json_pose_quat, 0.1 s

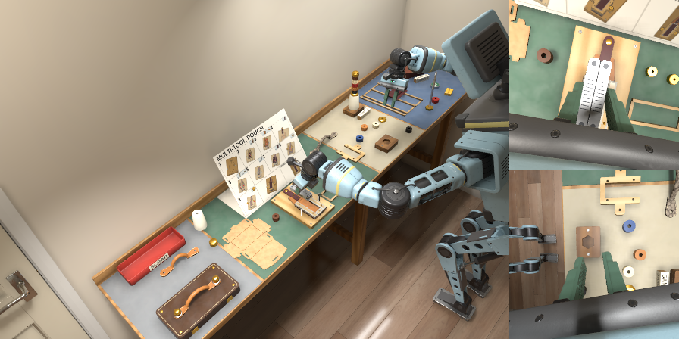R 566 2 1013, -7 36 -93, 98 21 1, 25. L 571 601 929, 38 -1 -92, 1 -100 1, 32. Base. Camera -279 1495 2213, 57 -45 -68, -69 -71 -11
{"right": {"position": [0.566, 0.002, 1.013], "rotation": [0.142, -0.618, -0.764, -0.120], "gripper": 0.025}, "left": {"position": [0.571, 0.601, 0.929], "rotation": [0.005, 0.981, 0.004, 0.194], "gripper": 0.032}, "base": [0.000, 0.000, 0.000]}

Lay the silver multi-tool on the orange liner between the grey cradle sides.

{"right": {"position": [0.565, 0.002, 1.013]}, "left": {"position": [0.571, 0.601, 0.930], "gripper": 0.022}, "base": [-0.001, -0.012, 0.003]}
